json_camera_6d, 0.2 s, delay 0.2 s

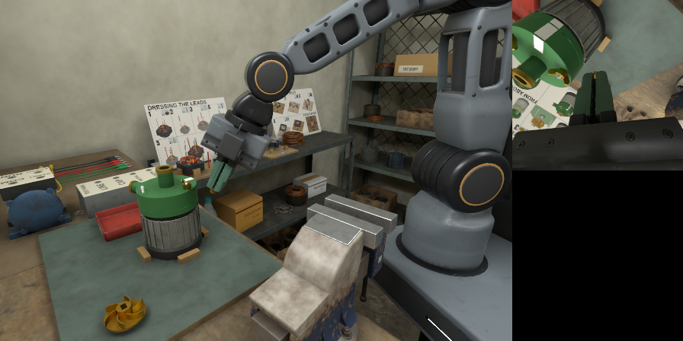R -64 18 491, -44 86 27, 89 46 -2, 2. Base. Camera 1259, -2 -94 -34
{"arm": {"position": [-0.064, 0.018, 0.491], "rotation": [0.144, -0.233, 0.962, 0.888, 0.460, -0.021], "gripper": 0.002}, "base": [0.000, 0.000, 0.000]}

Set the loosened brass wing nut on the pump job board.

{"arm": {"position": [-0.028, 0.093, 0.517], "rotation": [0.809, -0.148, 0.568, 0.584, 0.313, -0.749], "gripper": 0.003}, "base": [0.000, 0.000, 0.001]}
